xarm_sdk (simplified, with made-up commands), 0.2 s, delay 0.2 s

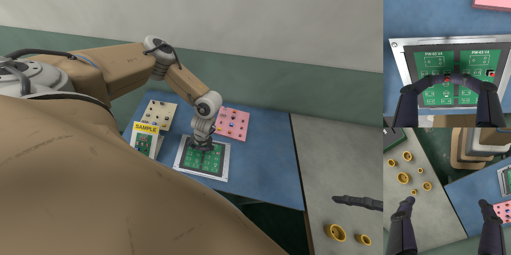R 315 -290 277, 0 0 -100, 0 100 0, 126, tips 0 -74 146, 0 74 147. L 288 176 25, 0 -1 -100, 46 -89 1, 6, tips 0 12 129, 0 -11 130. Base. Head 40 59. Camera 69 43 651, 39 33 -86, 64 -77 0
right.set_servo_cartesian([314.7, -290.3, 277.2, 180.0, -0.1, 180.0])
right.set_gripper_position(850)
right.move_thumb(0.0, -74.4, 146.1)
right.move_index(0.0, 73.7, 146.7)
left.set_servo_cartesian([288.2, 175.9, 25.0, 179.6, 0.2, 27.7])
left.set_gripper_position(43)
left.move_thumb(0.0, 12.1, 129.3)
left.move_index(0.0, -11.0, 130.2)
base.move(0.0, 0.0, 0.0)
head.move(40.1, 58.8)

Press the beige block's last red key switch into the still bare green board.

right.set_servo_cartesian([314.7, -290.2, 277.2, 180.0, 0.0, 180.0])
right.move_index(0.0, 73.6, 146.8)
left.set_servo_cartesian([288.6, 176.0, 18.0, 179.7, 0.2, 27.2])
left.set_gripper_position(0)
left.move_thumb(0.0, -3.7, 118.1)
left.move_index(0.0, 14.0, 111.9)
head.move(39.9, 58.7)
